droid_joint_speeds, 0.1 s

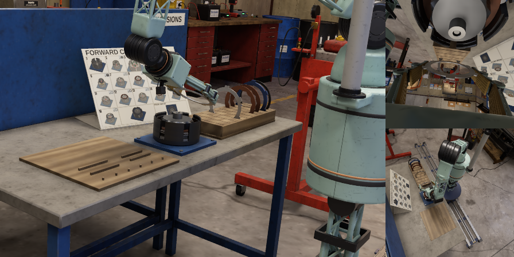R joints -42 55 117 -45 65 -7, 529 155 146, 0 -86 -51, 100 0 0, 139. Torso joints 241. Camera -522 1673 535, 55 -79 -27, -81 -59 8

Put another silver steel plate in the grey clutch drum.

[-0.22, 0.40, -0.42, 0.12, 0.72, 0.03, 0.26, 0.000]
